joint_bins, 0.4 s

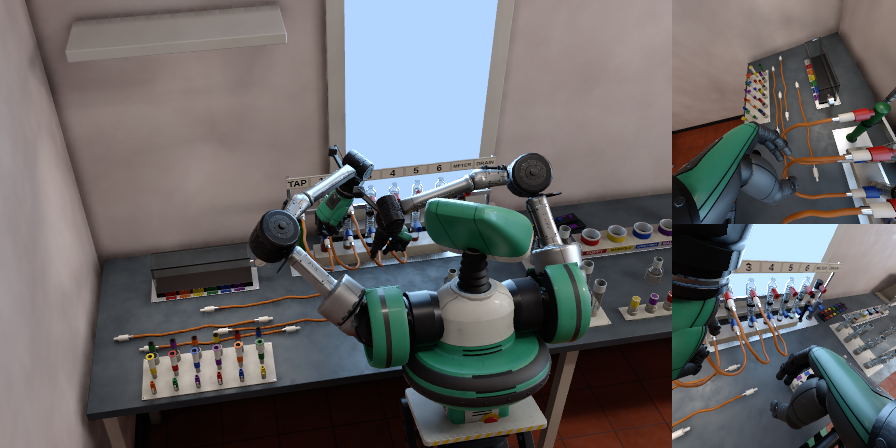R joints 148 -2 -97 101 -72 88 -29, 371 145 275, 8 35 -93, 67 -71 -21, 29, tips 15 25 124, 24 69 126, 6 69 126, -10 40 66, -22 40 59. L joints 150 46 -121 105 -74 104 -18, 496 240 275, 28 -22 -94, 32 -90 30, 29, tips 15 -25 124, 24 -69 125, 6 -69 125, -10 -41 66, -21 -39 59. Torso joints 176. Base. Camera -1062 476 1520, 78 -12 -62, -17 -99 -2

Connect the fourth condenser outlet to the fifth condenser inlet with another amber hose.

123 121 136 118 120 139 121 77 128 128 128 128 128 128 128 128 128 128 128 128 128 128 128 129 128 128 128 128 129 128 78 128 128 128 128 128 128 128 128 128 128 128 128 128 128 128 127 128 128 128
